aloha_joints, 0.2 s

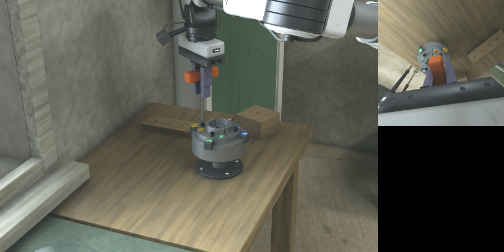R joints -43 109 90 118 74 81 -105, 648 -125 190, 0 0 -100, 52 -85 0, 19. Torso joints 663. Base. Camera 695 1112 687, -1 -90 -43, -100 3 -3
[-0.754, 1.894, 1.572, 2.057, 1.284, 1.419, -1.832, 0.18, 0.663, 0.000, 0.000, 0.000]

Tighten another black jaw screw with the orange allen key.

[-0.755, 1.890, 1.566, 2.056, 1.285, 1.426, -2.330, 0.00, 0.661, 0.000, 0.000, 0.000]
